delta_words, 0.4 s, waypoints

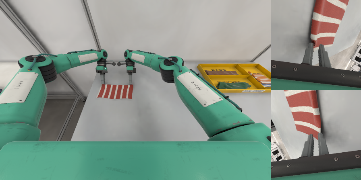R -39 528 482, 0 74 -68, 0 68 74, 12. L -253 527 484, 1 74 -67, 1 -67 -74, 14. Base. Head 0 52. Camera 1360, 0 79 61, 100 0 0

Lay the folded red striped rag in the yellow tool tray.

R up 16 away 8 tipaway 10 open 3 L up 16 away 10 tipaway 10 B500500500 E500500
